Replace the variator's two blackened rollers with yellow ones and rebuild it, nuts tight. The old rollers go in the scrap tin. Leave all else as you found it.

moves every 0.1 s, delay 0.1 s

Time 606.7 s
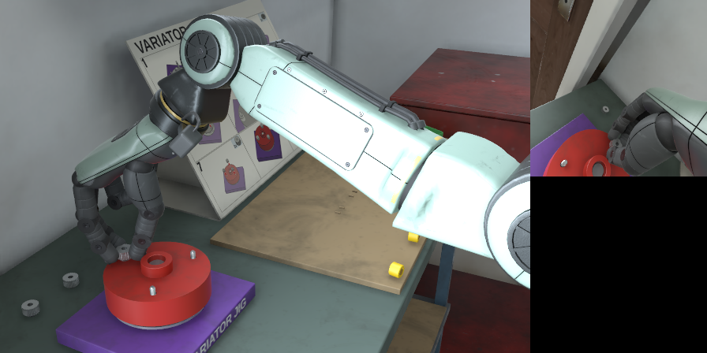C526 R459598407500600501401500515009t520542648i531570650m508571650r487550568e557559357

R500501501499465500500r500501499
R500501501499463500500
R499501501500461500500t501518494m500492497
R499501501500467499500t500509498i499496499m500496499
R499501501499477499500t500501500i500501500m500501500r500499501
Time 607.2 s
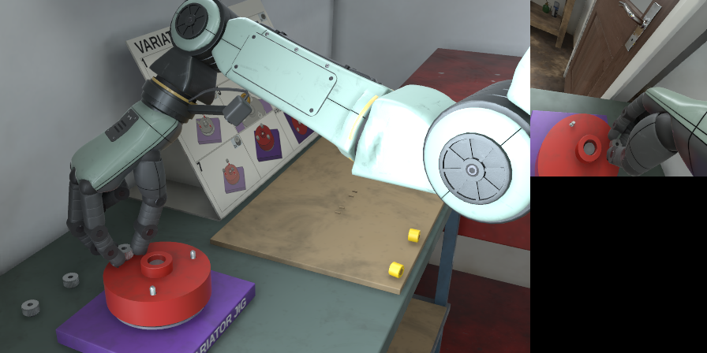C526 R459598408499600501415500448009t520542648i531570650m508571650r487551567e547550371

R499499500499493500500t500499500
R499497499500509500500i500501500m500501500
R499497499500523499500t499500500i500501500m500501500
R500498499500533499500t500500499i500501500m500502500
R500499499500536500500t500497499i500504500m500504500
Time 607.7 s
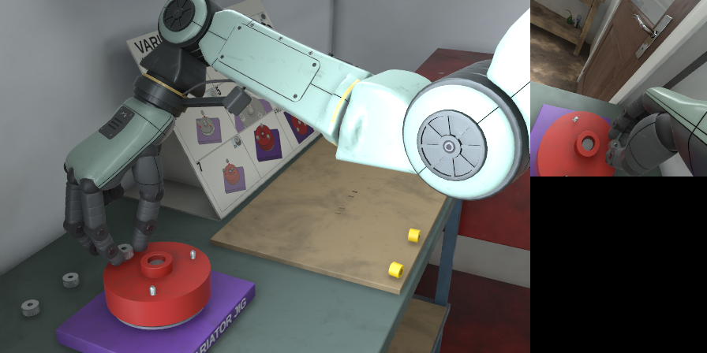C526 R459597408500600500416500446014t520539649i531572650m508572650r487550568e546549372

R500500499501536500500m500503500
R500500499501536500500
R500500499500535501500r500499504
R500501500500534500500r500499506
R500501499501532500500r500499507
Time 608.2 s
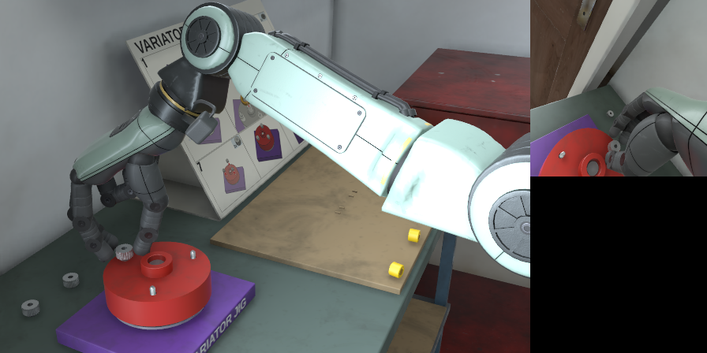C526 R459597407500600499401500512021t519536648i531576650m508576650r487550569e556558358

R500501498501532500500t503500501r500499505
R500501499501532500500
R500501499501531499500
R500500500501532499500t501498501r500500501
R500500500501532500500
